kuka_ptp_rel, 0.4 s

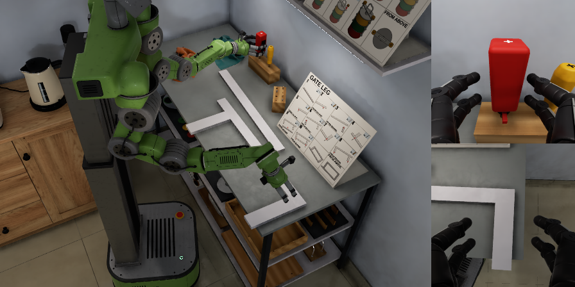R joints 14 -24 82 49 49 -109 88, 552 -249 157, 33 16 -93, 42 -91 -1, 90, tips 18 -53 146, 18 53 147, -18 52 147, -18 -53 147. L joints 49 12 34 37 79 -28 21, 615 665 157, 88 42 -24, 43 -90 -1, 68, tips 19 42 146, 18 -42 147, -18 -42 147, -18 42 146. Torso joints 743. Base. Camera 231 -1222 1463, 6 68 -73, 100 -9 -1

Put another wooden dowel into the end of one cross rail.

R: PTP_REL {A1 -0.06, A2 0.13, A3 -0.07, A4 -0.10, A5 -0.05, A6 0.03, A7 0.03}
R: GRIP(90.4)
L: PTP_REL {A1 2.39, A2 -14.11, A3 11.13, A4 6.65, A5 -4.44, A6 -4.14, A7 7.00}
L: GRIP(68.0)
